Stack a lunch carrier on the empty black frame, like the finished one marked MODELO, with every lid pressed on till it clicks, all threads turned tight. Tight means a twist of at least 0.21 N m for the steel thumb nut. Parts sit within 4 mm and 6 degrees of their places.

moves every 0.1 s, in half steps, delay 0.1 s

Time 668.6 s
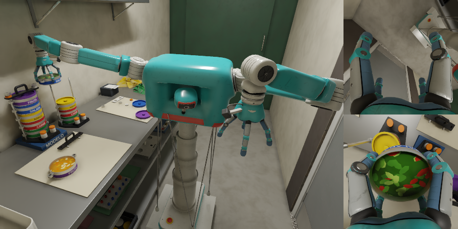C528 R318593529500600501432501427108t500439624i561500624m500560624r440500624e379550490 L556591372501600501405500531126t500573623i573500623m500427623r427500623e621561390

Ri442498489m505445490r551498492
Ri442498489m505445490r551498492
Rt501536499i442498489m505445490r551498492
Rt501536499i441498489m505445490r551498492
R505496509500504500500i441498489m505445490r551498492
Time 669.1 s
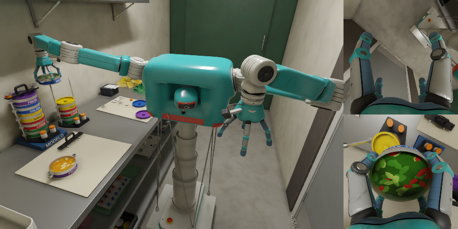C528 R318593529500600501432501427108t500439624i561500624m500560624r440500624e379550490 L556591372501600501405500531126t500573623i573500623m500427623r427500623e621561390

R507496517500512500500t501536498i442498489m505445490r551498491
R510496528500520500500t501536498i442498489m505445490r551498491
R513498540500526500500i442498489m505445490r551498492
R515498546500530500500t501536499i442498489m505445490r551498492
R515498546500530500500t501536499i442498489m505445490r551498492
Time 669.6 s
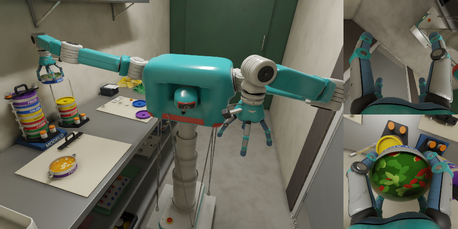C528 R321594536500600501421501439108t500439624i561500624m500560624r440500624e378550493 L556591372501600501405500531126t500573623i573500623m500427623r427500623e621561391

R515498537500526500500t501536499i442498489m505445490r551498492
R513498530500520500500i442498489m505445490r551498492
R508502521500514500500i442498489m506445490r551498492
R504506515500510500500i442498489m506445490r551498492
R503520510500506500500t501536499i442498489m506445490r551498492
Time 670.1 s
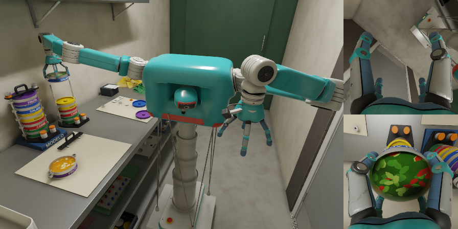C528 R324595544501600501410501457108t500439624i561500624m500560624r440500624e377551496 L556591372501600501405500531126t500573623i573500623m500427623r427500623e621561390

R504532505t501536499i442498489m506445490r551498492
R502532501t501536499i442498489m506445490r551498492
R501526502t501536499i442498489m506445490r551498492
R501518502t501536499i441498489m506446490r551498492
R501514502t501536499i441498489m506446490r551498492
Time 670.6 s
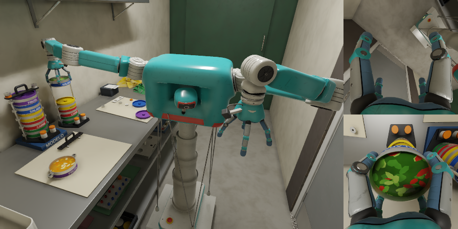C528 R324603545501600501409501458108t500439624i561500624m500560624r440500624e377554495 L556591372501600501405500531126t500573623i573500623m500427623r427500623e621561391

R502508499t501536499i442498489m506446490r551498492
Rt501536499i442498489m506446490r550498492
Rt501536499i442498489m506446490r550498492
Rt501536499i442498489m506446490r550498492
R501496502t501536499i442498489m506446490r550498492
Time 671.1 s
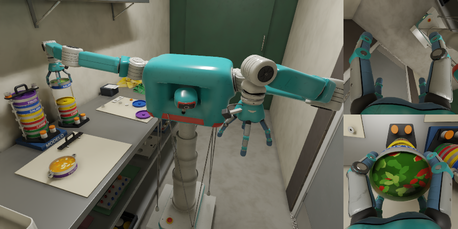C528 R324605545501600501409501458108t500439624i561500624m500560624r440500624e377555495 L556591372501600501405500531126t500573623i573500623m500427623r427500623e621561391

R501506502t501536498i441498488m506446490r550498492
R501522502t501536498i442498488m506446490r550498492e500502500
R501542502t501535499i442498489m506446490r550498492
R502556499t501535499i442498489m506446490r550498492
R502562499t501535498i441498488m506446490r550498492
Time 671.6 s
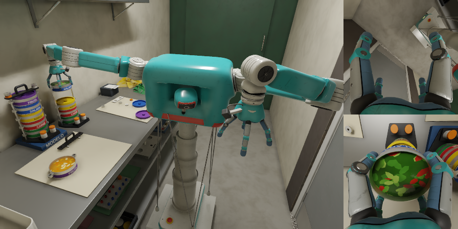C528 R324613545501600501409501458108t500439624i561500624m500560624r440500624e376557494 L556591372501600501405500531126t500573623i573500623m500427623r427500623e621561390

R500562500t501535498i441498488m506446490r550498492
R501548502t501535498i442498488m506446490r550498492
R501532502t501535499i442498489m506446490r550498492
R502522501t501535499i442498489m506446490r550498492
R502516499t501535498i441498488m506446490r550498492
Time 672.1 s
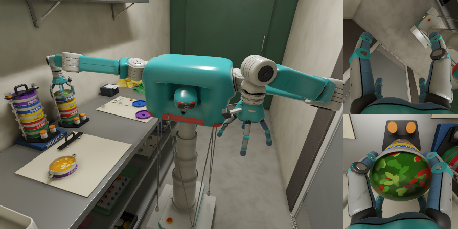C528 R324628545501600501409501458108t500439624i561500624m500560624r440500624e375563494 L556591372501600501405500531126t500573623i573500623m500427623r427500623e621561391

R500508500t501535498i441498488m506446490r550498492
Rt501535498i441498488m506446490r550498492
Rt501535499i441498488m506446490r550498492
R501498502t501535499i441498488m506446490r550498492
R501500502t501530500i449498493m505452494r543498496
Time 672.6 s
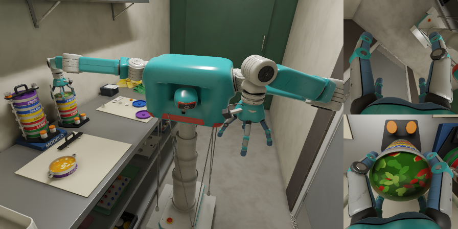C528 R324629545501600501409501458108t500439624i561500624m500560624r440500624e375564495 L556591372501600501405500531126t500573623i573500623m500427623r427500623e621561391

Rt501513501i478499501m503480501r519499501
R501498502t500499500i501500500m500501500r499500500
Rt500498500i502500500m500502500r498500500
Rt500497500i503500500m500503500r497500500
Rt500497501i503500501m500503501r497500501
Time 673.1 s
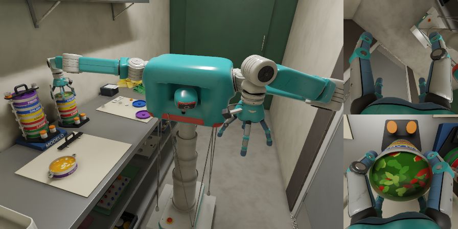C528 R324629545501600501409501458115t500435623i565500624m500563624r437500624e375564495 L556591372501600501405500531126t500573623i573500623m500427623r427500623e621561391

Rt500492500i507500500m500508500r492500500
Rt500492500m500508500r492500500
R500498500t500495499i505500499r494500499
Rr497500499
hold
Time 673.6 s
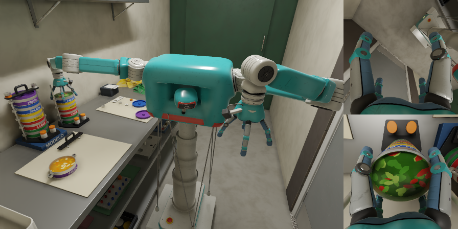C528 R324629545501600501409501458126t500427623i572500623m500572624r429500624e375564494 L556591372501600501405500531126t500573623i573500623m500427623r427500623e621561391

R501494502
R501486502t500503500i498500500m500498500r502500500
R501468502t500511500i489500500m500489499r511500500
R500450500t500512500i488500500m500489499r512500500
R502428499t500511500i489500500m500490499r511500500e506466498
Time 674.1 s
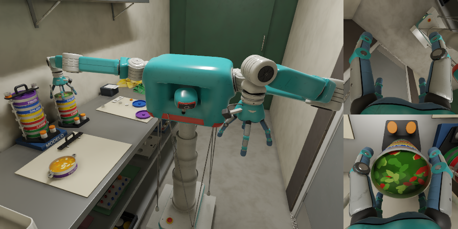C528 R324625545501600501409501458119t500434623i566500624m500566624r434500624e375561494 L556591372501600501405500531126t500573623i573500623m500427623r427500623e621561391

R502412501t500507499i490500499m500490499r510500499
R501406502t500506500i489500500m500488500r511500500
R501406504t500505500i489500500m500488500r511500500
R510420505t500505500i488500500m500488500r512500500
R520440511t500507500i488500500m500488500r512500500
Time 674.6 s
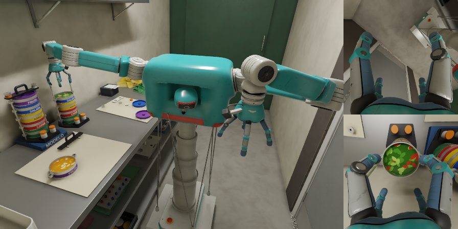C528 R324601545501600501409501458091t500445623i550500623m500550623r450500623e377552495 L556591372501600501405500531126t500573623i573500623m500427623r427500623e621561391

R535462521t500508500i488500500m500488500r512500500
R552480531t500509500i488500500m500488500r512500500
R572492540t500509500i488500500m500488500r512500500
R587496550t500509500i488500500m500488500r512500500
R595498554t500512500i488500500m500489500r512500500
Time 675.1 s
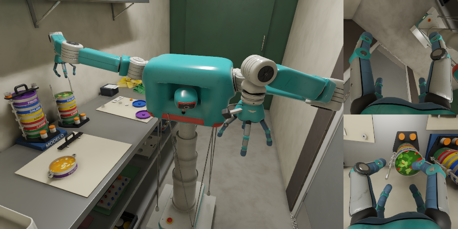C528 R338594552500600501409501458063t500457623i534500623m500533623r466500623e378549492 L556591372501600501405500531126t500573623i573500623m500427623r427500623e621561391

R595500554t500512500i494500500m500495500r506500500e503488503
R592500553t500512500i495500500m500495500r505500500
R594498552t500505500i496500499m500496499r504500499
R595498554t500510497i482500493m500481493r518500493
R595500554t500505500i499500500m500499500r501500500
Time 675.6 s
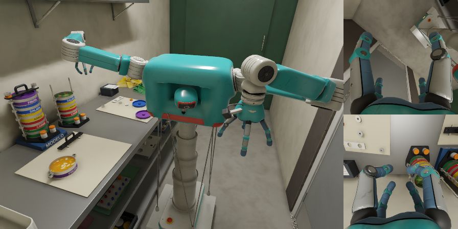C528 R364595566500600501409501458039t500472623i524500623m500524623r476500623e379547496 L556591372501600501405500531126t500573623i573500623m500427623r427500623e621561391

R595506554t500511497i487500495m500487495r513500495
R593514555t500500501i508500503m500508503r492500503
R588528552499502498500
R585540549500506500500t500496502
R579554544502508499500
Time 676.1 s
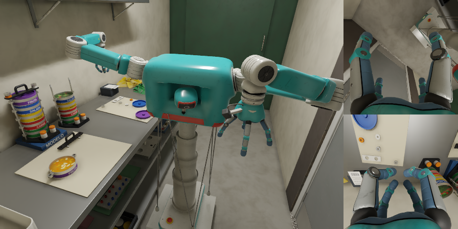C528 R392601581501600500409500459031t500477623i522500623m500522623r478500623e379547510 L556591372501600501405500531126t500573623i573500623m500427623r427500623e621561391

R572566540502510499500
R565576538500512500500
R560580535500512500500
R560580535500512500500
R560580535500512500500
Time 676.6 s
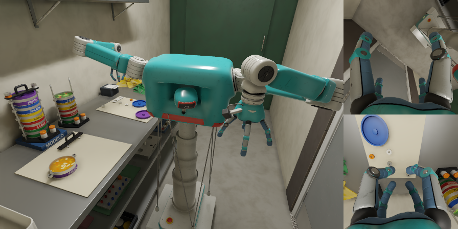C528 R410622591500600500405500469034t500476623i523500623m500523623r477500623e382549527 L556591372501600501405500531126t500573623i573500623m500427623r427500623e621561391

R560580535500512500500
R560580535500510500500
R559580533500510500500
R559580533502512499500
R555574532502512499500
